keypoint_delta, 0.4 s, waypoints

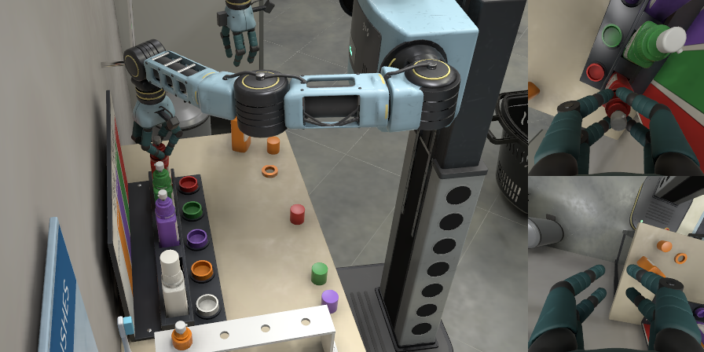R -59 790 1357, 0 100 0, 44 0 -90, 28, tips 19 -22 131, 19 22 131, -19 22 131, -19 -22 131. L -229 855 1070, 0 100 0, -79 0 -62, 2, tips 22 7 129, 19 -11 130, -19 -4 127, -19 9 129. Base. Camera 1789, 0 66 75, 100 0 0

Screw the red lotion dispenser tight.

R500500500i500500500m500500500r500499500 L501499499493500493503500509t498514502i500491501m500484503r500510501 B500500500
